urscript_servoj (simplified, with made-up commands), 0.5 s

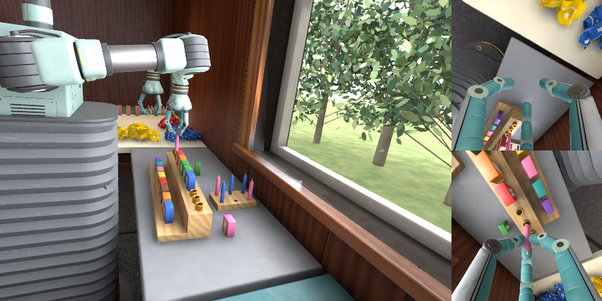R joints 101 -3 -100 89 -108 96 123, 434 108 179, 0 0 -100, -46 89 0, 8, tips 0 -11 146, 11 6 146, -11 6 146. L joints 104 78 -97 122 -122 116 63, 365 398 203, 0 0 -100, 54 84 0, 49, tips 0 33 146, 28 -17 147, -28 -17 147. Torso joints 331. Base. Camera 230 -884 427, 37 88 -29, 93 -36 11
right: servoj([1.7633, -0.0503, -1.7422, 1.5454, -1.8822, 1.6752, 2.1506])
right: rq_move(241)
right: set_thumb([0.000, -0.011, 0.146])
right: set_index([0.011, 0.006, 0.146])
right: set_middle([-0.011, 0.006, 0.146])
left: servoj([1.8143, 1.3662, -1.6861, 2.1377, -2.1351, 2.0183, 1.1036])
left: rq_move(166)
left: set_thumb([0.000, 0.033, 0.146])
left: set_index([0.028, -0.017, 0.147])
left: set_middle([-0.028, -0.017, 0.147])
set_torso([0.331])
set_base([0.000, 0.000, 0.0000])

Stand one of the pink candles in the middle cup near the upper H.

right: servoj([1.7260, -0.0424, -1.7581, 1.5617, -1.9123, 1.6395, 2.1790])
right: rq_move(255)
right: set_thumb([0.000, -0.003, 0.142])
right: set_index([0.001, 0.001, 0.140])
right: set_middle([0.000, 0.000, 0.140])
left: rq_move(165)
set_base([0.000, 0.000, -0.0001])
